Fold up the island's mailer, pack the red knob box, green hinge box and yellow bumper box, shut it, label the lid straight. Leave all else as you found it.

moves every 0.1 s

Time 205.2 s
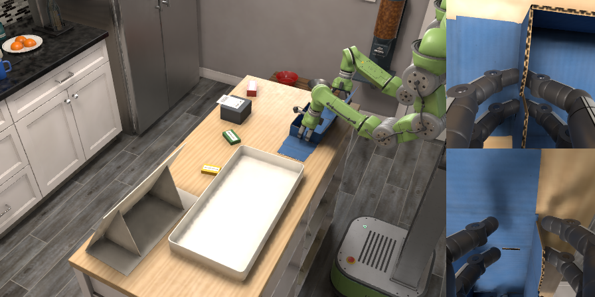C540 R630804691482594471589503454043t519470647i518530647m482530646r482469647e699764663 L587807640485598517547492588000t517505646i518493645m482494645r482506645e651756577

R467499502
R469499494
R480499493
R492500497m500497500
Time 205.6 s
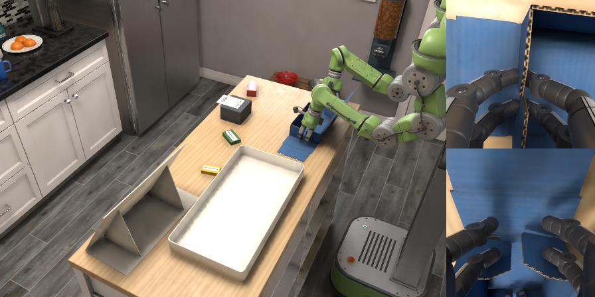C540 R618804691482594471589503454043t519470647i518530647m482532647r482469647e691763666 L587807640485598517547492588000t517505646i518493645m482494645r482506645e651756577

hold
Rm500497500
R498499498m500497500
R492498489
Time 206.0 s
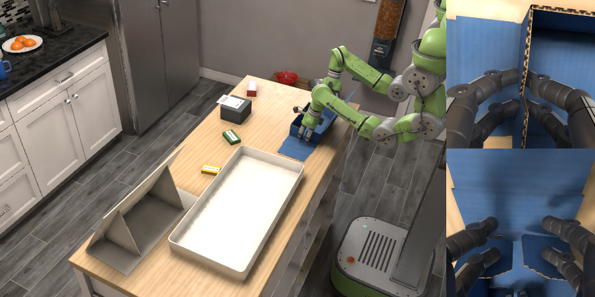C540 R618804690482594471589503454043t519470647i518530647m482530647r482469647e691763666 L587807640485597517547492588000t517505646i518493645m482494645r482506645e651756577

R486497477
R489497469m500498500
R496497468r500501500
R500498478
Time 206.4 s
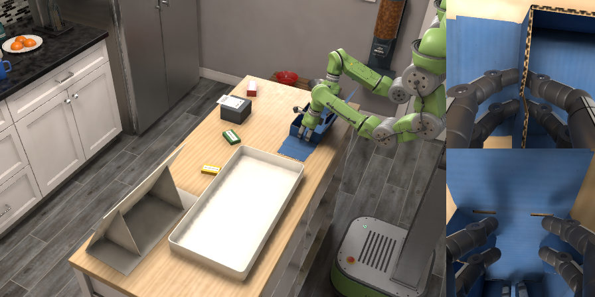C540 R614802680481594472589504454043t519470647i518530647m482527647r482470647e691764663 L587807640486598517547492588000t517505646i518493645m482494645r482506645e651756577

R500500493m500502500
R499502512
R500503526m500503500
R506503532m500503500r500498500
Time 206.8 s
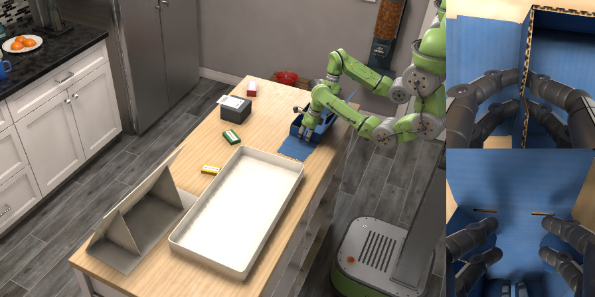C540 R614803683481594471589503454043t519470647i518530647m482528647r482471646e691763664 L587807640486598517547492588000t517505646i518493645m482494645r482506645e651756577

R513502531
R520493533
R523486533501499500500t500497500i500503500m500503500r500497500
R516486526502493502500t500496500i500504500m500504500r500496500
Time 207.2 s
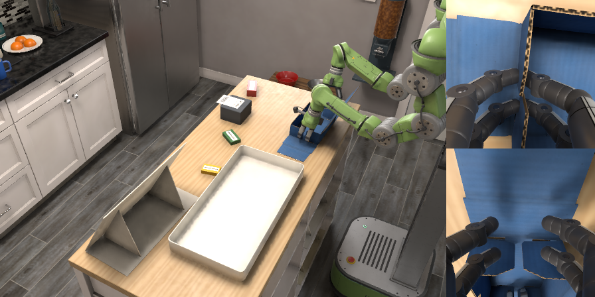C540 R622800696481594471589504454044t519470647i518530647m482530647r482469646e692761668 L587807640486598517547492588000t517505646i518493645m482494645r482506645e651756577

R507492516503487503500i500504500
R500495510504483504500
R497496508504483505500
R496497508503483505500
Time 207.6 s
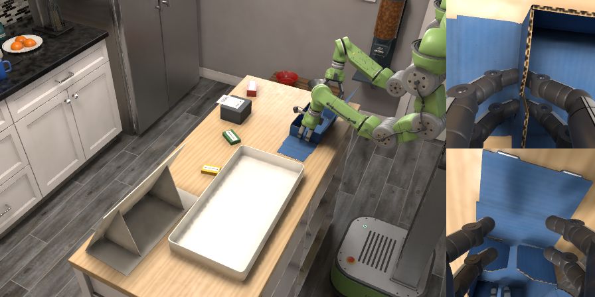C540 R623798702481594471596511474051t519467647i518533647m482534647r482466646e690759671 L587807640486598517547492588000t517505646i518493645m482494645r482506645e651756577

R497497508503483505500
R497497507504482505500
R497496507504482506500
R497496508504483506500
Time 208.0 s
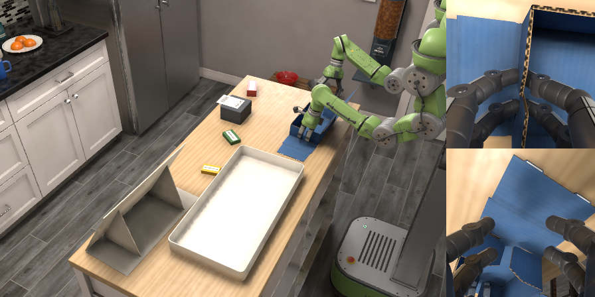C540 R622796705482594471598519500051t519467647i518534647m482534647r482466646e689757673 L587807640485598517547492588000t517505646i518493645m482494645r482506645e651756577

R497497508503483505500
R497496507504483505500
R497497507504483505500
R497497507503483505500
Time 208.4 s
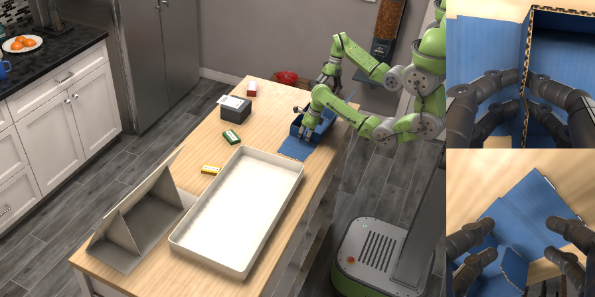C540 R621795708482594471593526525051t519467647i518534647m482534647r482466646e687754675 L587807640485598517547492588000t517505646i518493645m482494645r482506645e651756577

R497496508503482506500
R497496508504482506500
R497497507504483505500
R497497507504483505500
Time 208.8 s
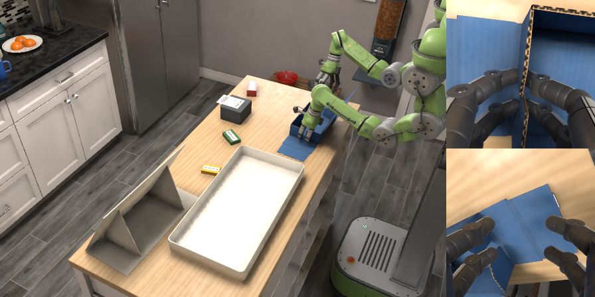C540 R620793712481594471581531549051t519467647i518534647m482534647r482466646e685752678 L587807640485598517547492588000t517505646i518493645m482494645r482506645e651756577

R497497508503483505500
R497497508503483505500
R497496508504483506500
R497496507504483506500
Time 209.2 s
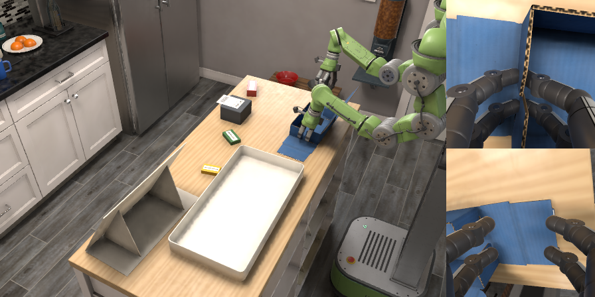C540 R619792715481594471564534569051t519467647i518534647m482534647r482466646e684750680 L587807640486598517547492588000t517505646i518493645m482494645r482506645e651756577

R497496507503484505500
R498498504502489503500
hold
hold
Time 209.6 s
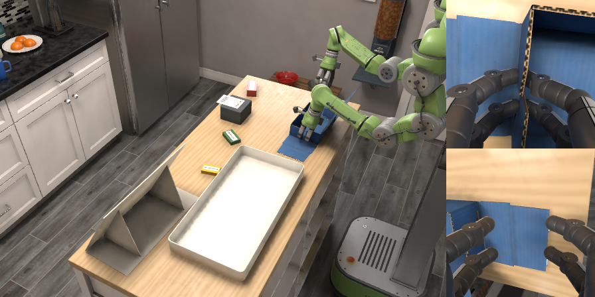C540 R618791717482594471550535579051t519467647i518534647m482534647r482466646e683748682 L587807640486598517547492588000t517505646i518493645m482494645r482506645e651756577

hold
hold
hold
R500500499
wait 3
R498515500 L503507497501500503500
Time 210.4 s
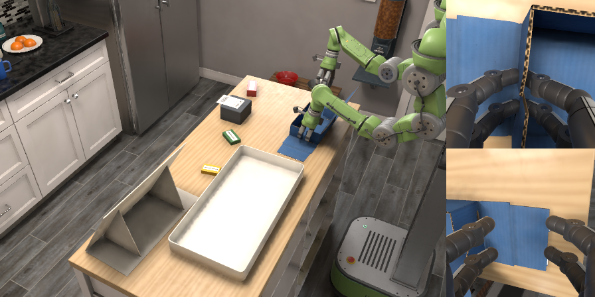C540 R618792717481594471550534579051t519467647i518534647m482534647r482466646e683748681 L587807640485597517547492588000t517505646i518493645m482494645r482506645e651756577

R496531501500499500500 L504503497504500507500
R495539501 L505499496506500509500
R496535500 L505495496507500510500
R499521499501499501500 L505492496507500510500
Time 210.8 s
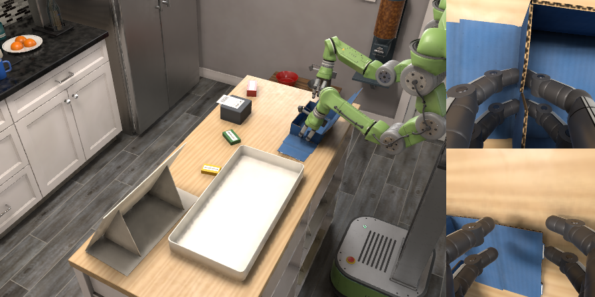C540 R616807717482594470550535580051t519467647i518534647m482534647r482466646e682752682 L587805639473593524548491587000t518505646i518493645m482494645r482506645e658758571

R500508497 L505491497506500510500
R495500491 L503495498504500507500
R491499483
R489493479 L498504500499500497500
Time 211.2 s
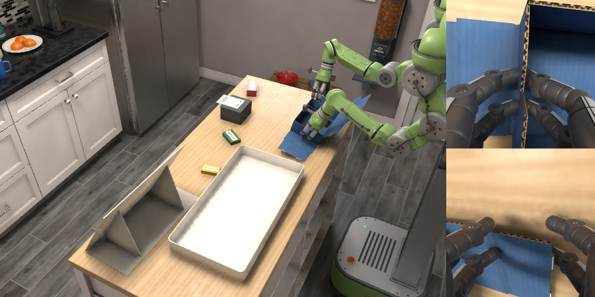C540 R614807713482594471549534580051t519467647i518534647m482534647r482467646e682753680 L588803639467590528549491587000t518505646i518493645m482494645r482506645e662758567

R491485479 L498509501496500492500
R493479477 L498512501494500490500
R494477474 L499512500494500490500
R494477471m500497500 L499512500494499491500
